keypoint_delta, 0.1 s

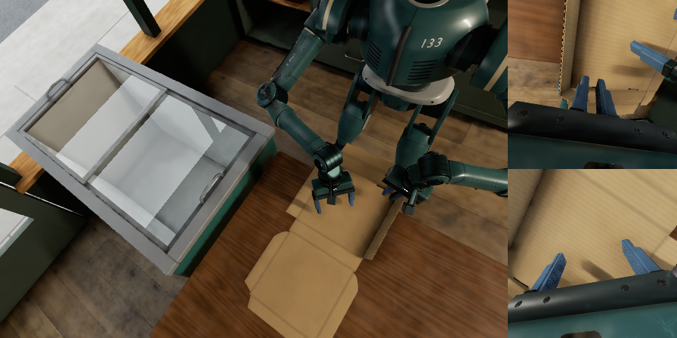R 66 943 305, 8 94 -34, -99 2 -17, 92. L 224 902 317, -27 96 8, -77 -26 58, 13. Base. Camera 1800, -18 88 43, 98 20 0

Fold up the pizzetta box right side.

R475482537476493484545506516 L488500499476493519524509470 B500500500
